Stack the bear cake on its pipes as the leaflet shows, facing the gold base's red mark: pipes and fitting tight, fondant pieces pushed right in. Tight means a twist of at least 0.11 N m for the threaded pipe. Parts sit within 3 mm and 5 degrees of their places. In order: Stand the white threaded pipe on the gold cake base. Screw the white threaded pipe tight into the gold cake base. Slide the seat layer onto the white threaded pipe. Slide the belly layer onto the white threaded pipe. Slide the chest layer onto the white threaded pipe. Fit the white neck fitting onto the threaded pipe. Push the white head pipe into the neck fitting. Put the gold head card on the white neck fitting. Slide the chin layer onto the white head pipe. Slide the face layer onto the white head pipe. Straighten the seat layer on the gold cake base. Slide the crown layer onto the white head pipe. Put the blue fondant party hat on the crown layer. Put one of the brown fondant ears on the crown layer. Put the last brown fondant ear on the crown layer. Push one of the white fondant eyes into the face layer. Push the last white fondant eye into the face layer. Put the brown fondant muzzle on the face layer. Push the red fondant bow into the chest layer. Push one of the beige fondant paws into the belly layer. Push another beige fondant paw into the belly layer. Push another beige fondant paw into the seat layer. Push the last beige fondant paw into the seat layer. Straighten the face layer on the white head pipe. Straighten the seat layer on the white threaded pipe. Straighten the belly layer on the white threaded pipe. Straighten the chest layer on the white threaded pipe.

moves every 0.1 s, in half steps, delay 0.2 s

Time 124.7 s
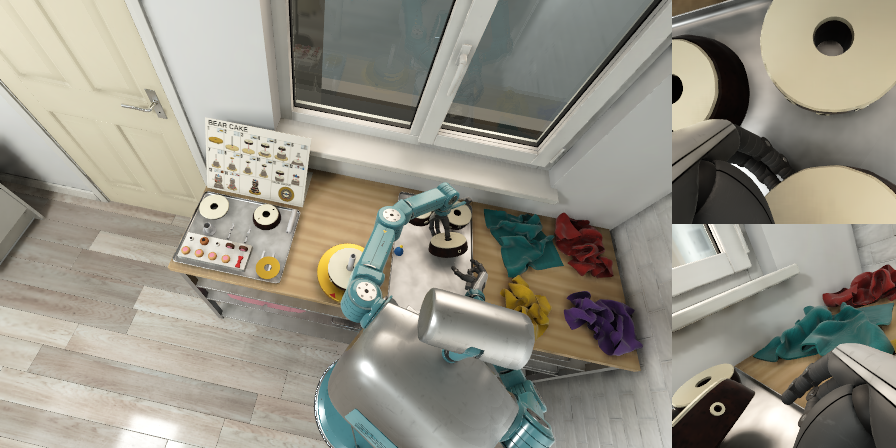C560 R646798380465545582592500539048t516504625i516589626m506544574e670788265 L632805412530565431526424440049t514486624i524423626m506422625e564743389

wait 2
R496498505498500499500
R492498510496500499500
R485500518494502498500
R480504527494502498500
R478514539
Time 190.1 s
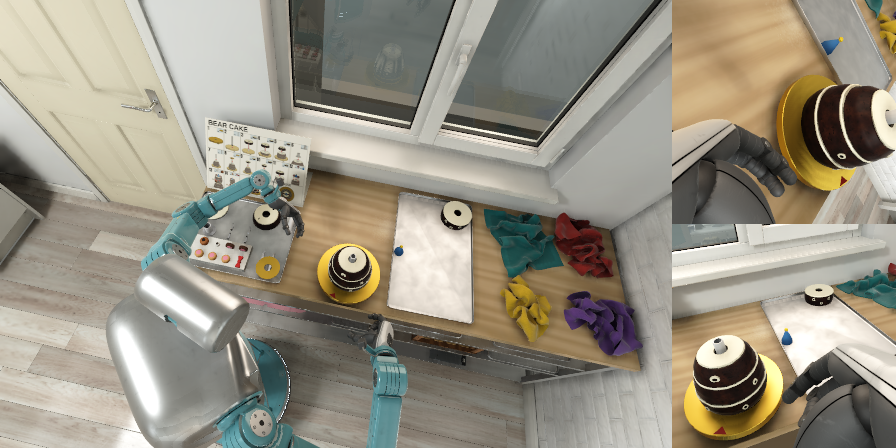C560 R540751303442574533565518574048t515504625i515590625m506544574e536750208 L479778397526522406434433466040t515480624i524425625m507425625e387771401

R498520404526450488500 L432508529558510480500m500499500
R499530415526454486500 L443508529558516487500
R498536429524462487500 L451508529558522491500
R499534444520470490500 L453506530560528494500
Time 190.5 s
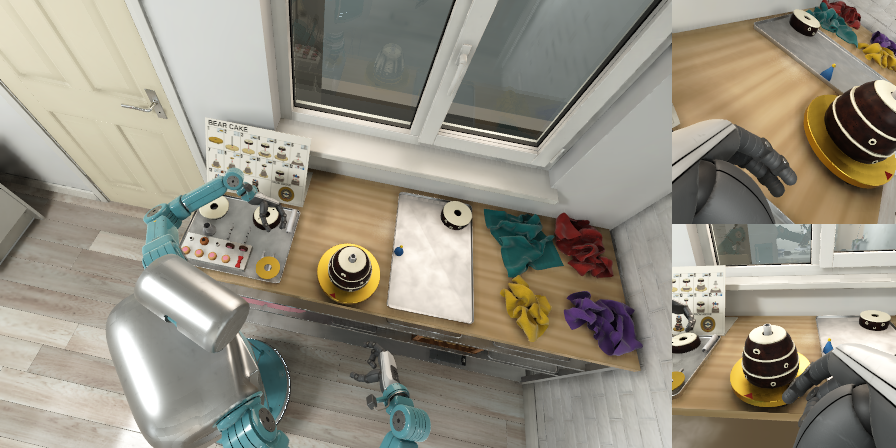C560 R539754284438575525538501593048t515504625i515590625m506544574e528749196 L466781403527551418423461450043t515482624i524424625m507424625e373768397

R499524466513482494500 L457506531558532497500
R499512485505492498500 L461508531558536499500
L466508530556540499500
R501502498500498500500 L470508532551544499500
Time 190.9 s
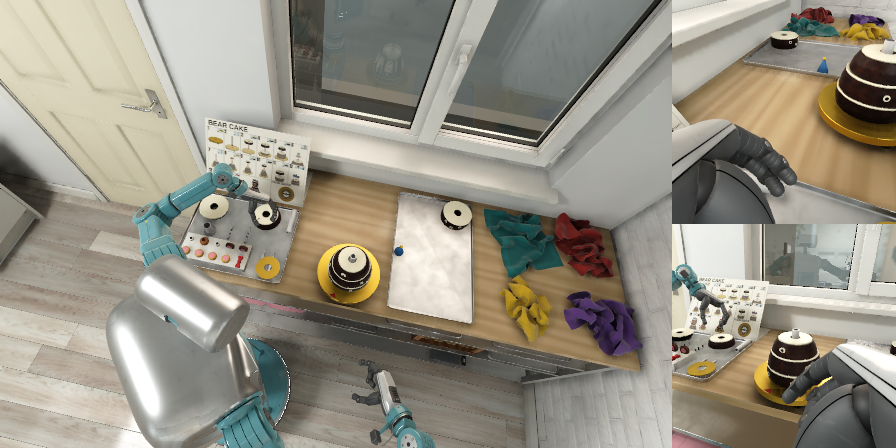C560 R539760274439575523520487597048t515504625i515590625m506544574e521756192 L455783411516581443411486456043t515482624i524424625m507424625e366765396

L473508533549548500500
L477508534547550500500
L483508534540548500500
L488508534537546498500
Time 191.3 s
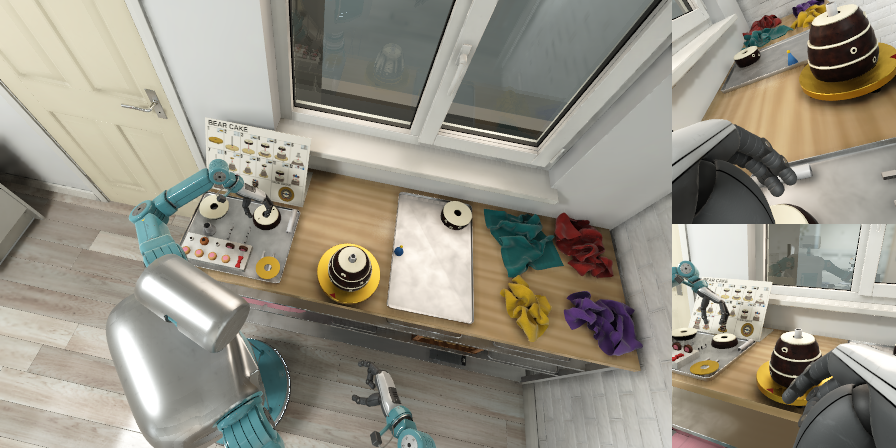C560 R539760274438575523519486597048t515504625i515590625m506544574e520756192 L449786419503597475401499485043t515482624i524424625m507424625e365762396

L492506527528536499500
L494504517517524500500
L497502508
hold
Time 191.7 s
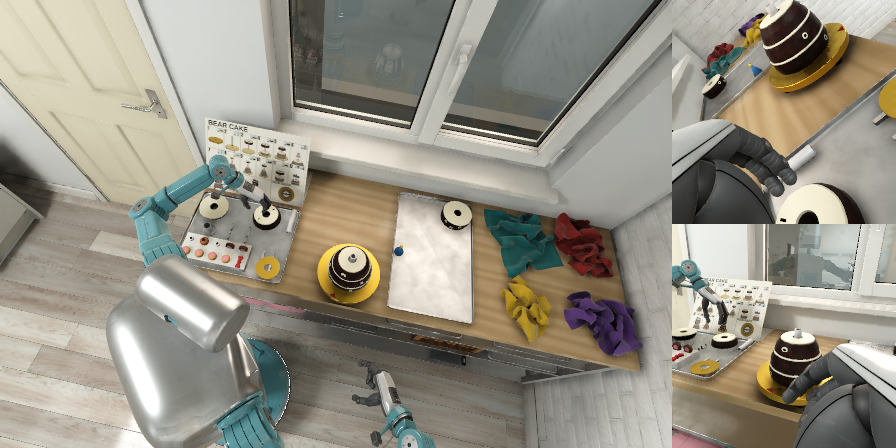C560 R539760274438575523519487597048t515504625i515590625m506544574e520756192 L446787426499600498401500514043t515482624i524424625m507424625e365760398

L500500500500500500500
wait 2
B501498507
B504493520
B507488535
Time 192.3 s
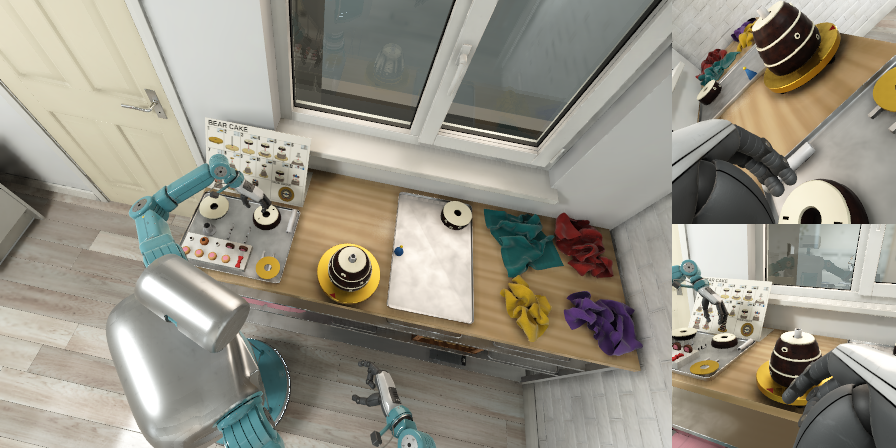C560 R539760274438575522519487597048t515504625i515590625m506544574e520756192 L446788427500600500402500517043t515482624i524424625m507424625e365759398

B510484548
B512481557
B513479564
B514478569
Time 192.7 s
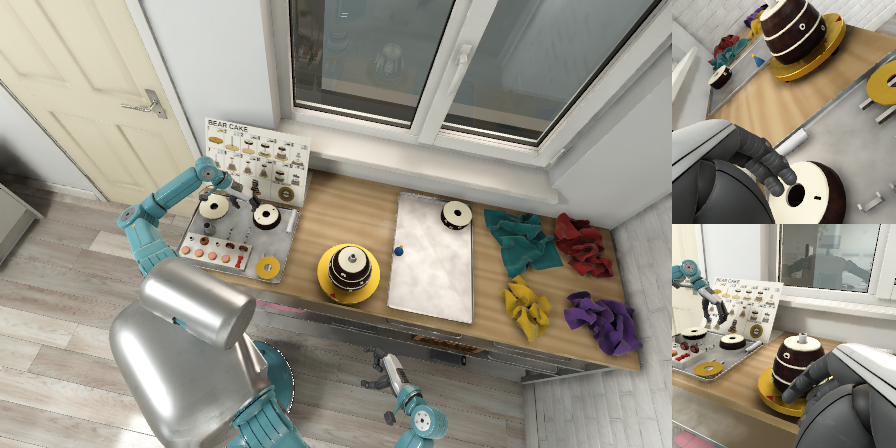C560 R545760286436575515507487599048t515504625i515590625m506544574e534756200 L434788426500600500400500505043t515482624i524424625m507424625e359759390

B515477571
B515477570
B513479565
B511482557
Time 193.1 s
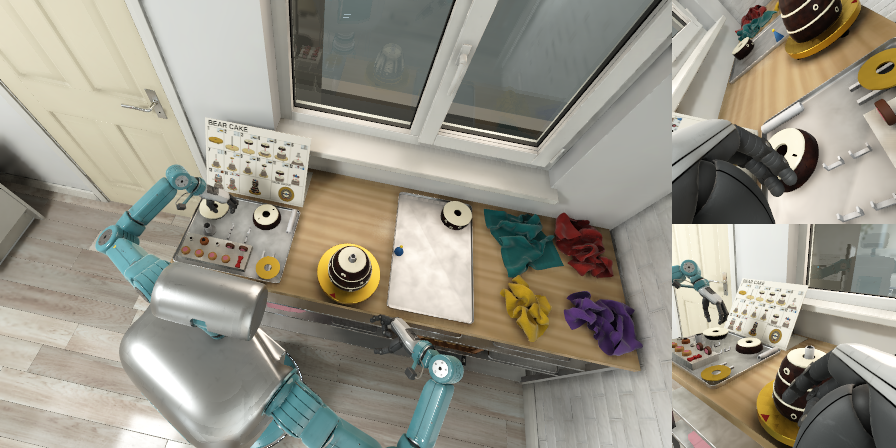C560 R552760308434575501485487598048t515504625i515590625m506544574e560756221 L414788421500600500401500484043t515482624i524424625m507424625e348759370

B510485547
B507489535
B504493521
hold
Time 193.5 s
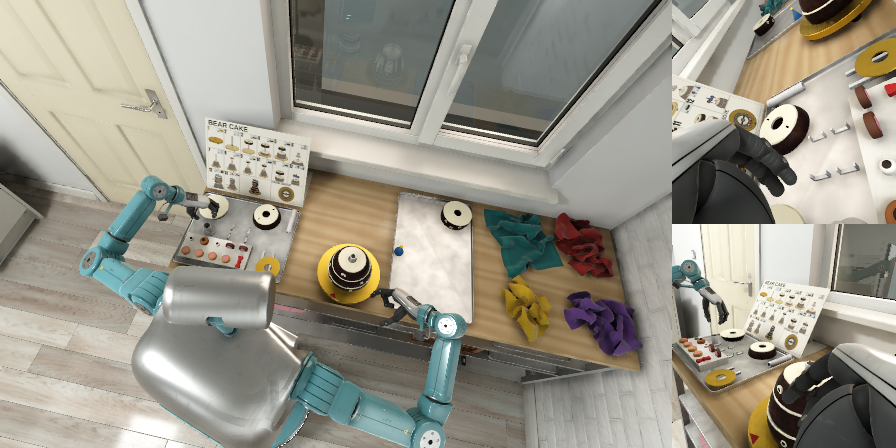C560 R555760326435575489469487594048t515504625i515590625m506544574e578756244 L399788414500600500406500467043t515482624i524424625m507424625e343759352

hold
hold
hold
L500504500
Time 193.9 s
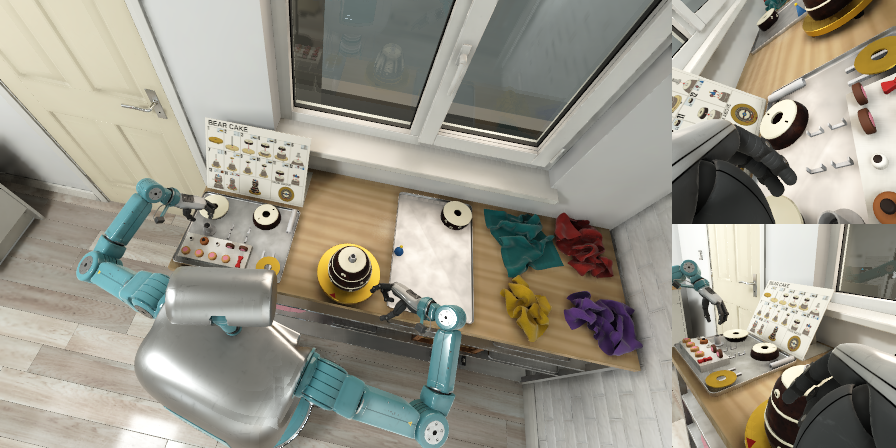C560 R555760328435575488467487594048t515504625i515590625m506544574e581756249 L397788413500600499406500465043t515482624i524424625m507424625e342759348

L502520501
L504536499
L504544499
L503544499
L503528499
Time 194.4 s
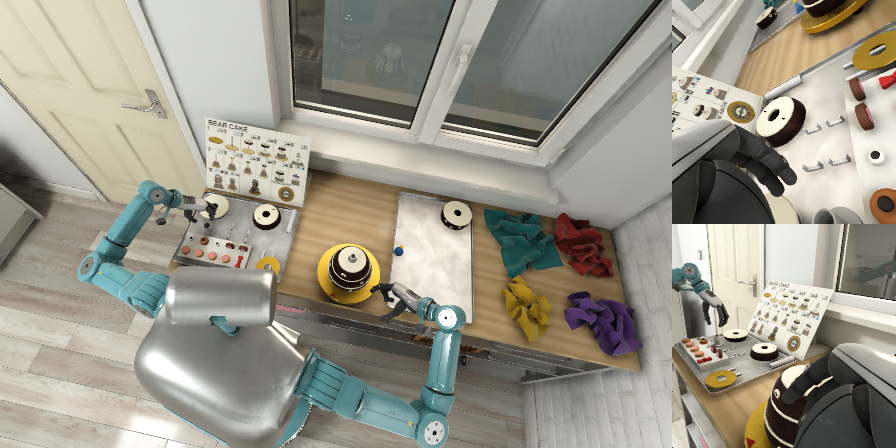C560 R555760328435575488467487594048t515504625i515590625m506544574e580756248 L398792413500600499406500465043t515482624i524424625m507424625e343761347

L500510500
hold
hold
L500506500
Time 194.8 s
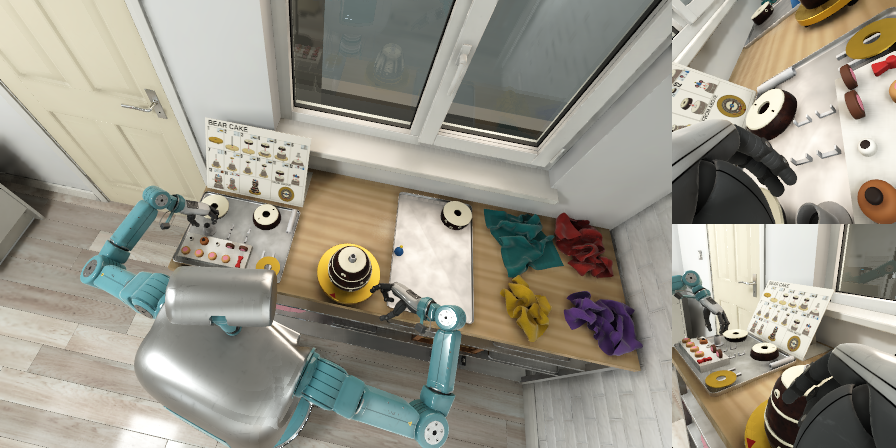C560 R555760328435575488467487594048t515504625i515590625m506544574e581756248 L398798413500600499406500465043t515482624i524424625m507424625e343763346

L500518500
L499534502
L497546501
L497544501502502501500
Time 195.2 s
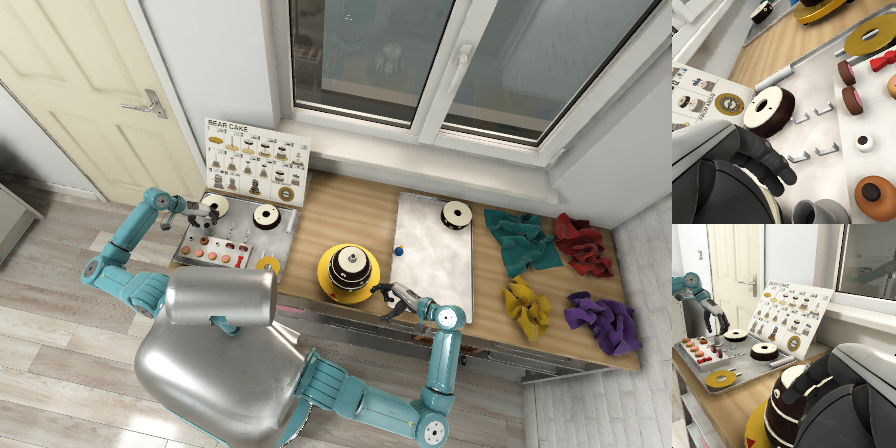C560 R555760328435575488467487594048t515504625i515590625m506544574e581756248 L398800413500600499406500465043t515482624i524424625m507424625e344764346

L500538500
L500524500
L500514500
hold
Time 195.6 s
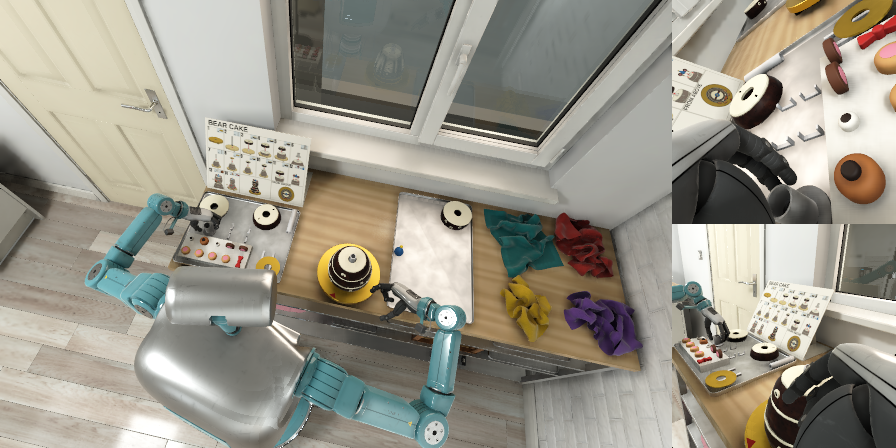C560 R555760328435575488467487594048t515504625i515590625m506544574e581756248 L398809413500600500406500466043t515482624i524424625m507424625e345767344

hold
Lt500497500i500503500m500502500
Lt500495500i500505500m500505500
Lt500495500i500505500
Lt500495500i500505500m500505500
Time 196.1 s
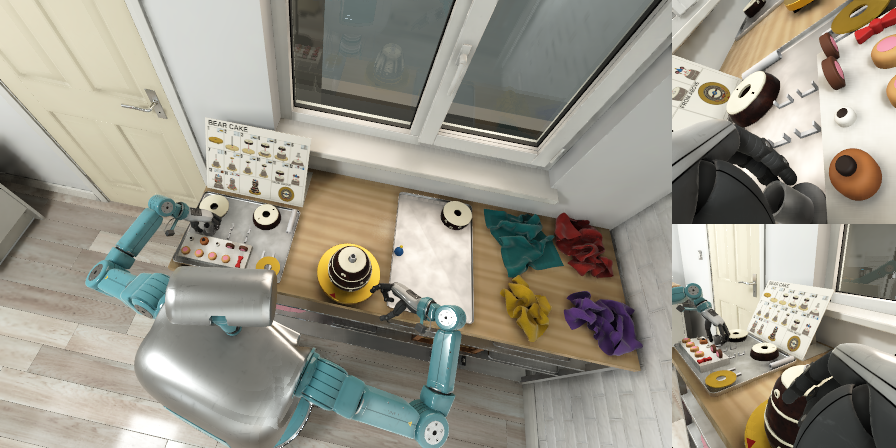C560 R555760328435575488467487594048t515504625i515590625m506544574e581756248 L398810413500600500406500466041t515481624i524426625m507425625e346768344

Lt500496500i500505500m500505500
Lt500496500i500505500
Lt500496500i500505500m500505500
Lt500496500i500505500m500505500
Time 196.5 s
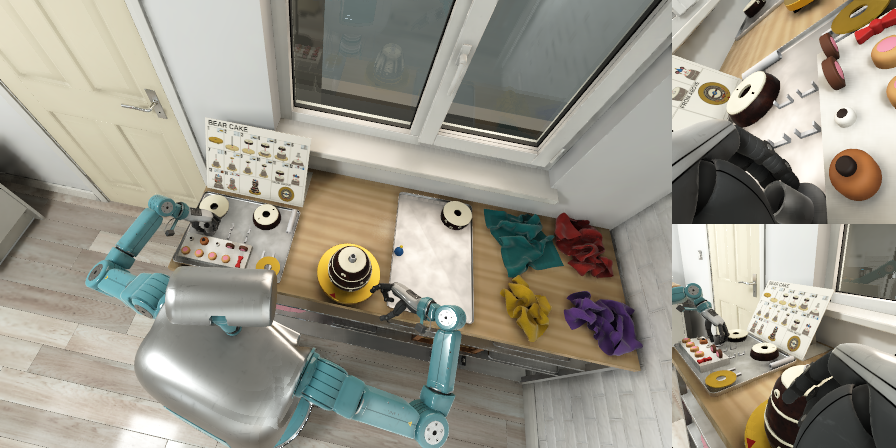C560 R555760328435575488467487594048t515504625i515590625m506544574e581756248 L398810413500600500406500466030t515476624i524431625m507431625e346768344

Lt500495500i500505500
Lt500499500i500501500m499500500
Lt501490497i499504498m500504498
Lt502480494i499509497m500508497
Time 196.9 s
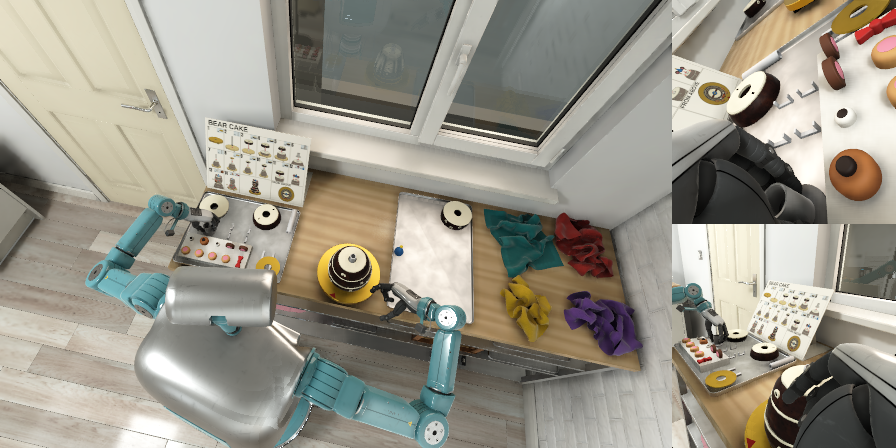C560 R555760328435575488467487594048t515504625i515590625m506544574e581756248 L398810413500600500406500466022t515473625i524437626m507435625e346768344

Lt502474490i498513495m500512495
hold
Li498513496m499513495
Lt503476492
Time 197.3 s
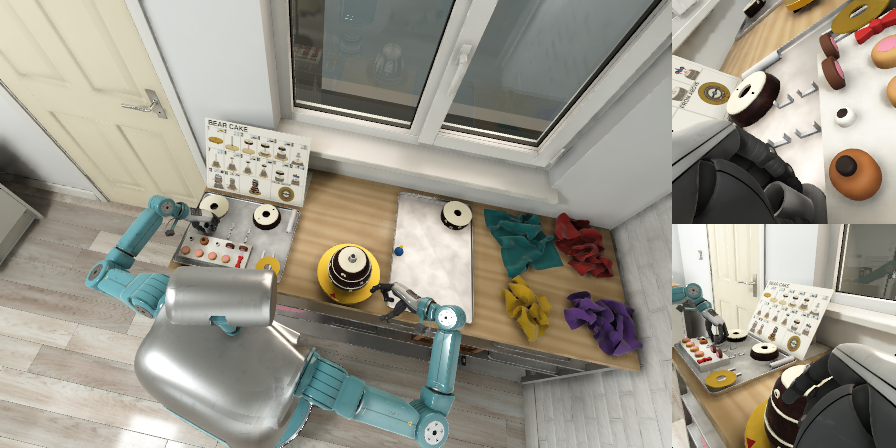C560 R555760328435575488467487594048t515504625i515590625m506544574e581756248 L398810413500600500406500466019t515470624i524437625m507436625e346768344

hold
hold
L500494500
L500486500
